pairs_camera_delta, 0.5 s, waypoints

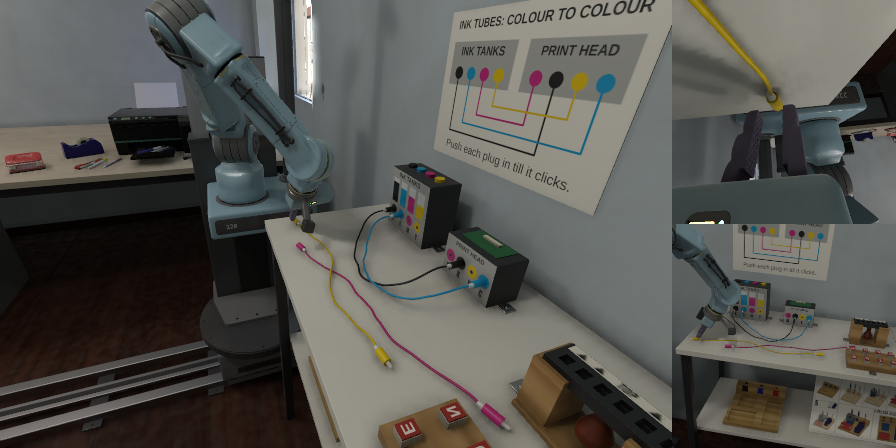R -102 -22 819, -26 57 78, -87 22 -45, 22. Camera 388, 2 -89 -46

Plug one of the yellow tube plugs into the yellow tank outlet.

position x=-6 y=+12 z=+16 rotation rx=+0.0 ry=+0.0 rz=-0.1
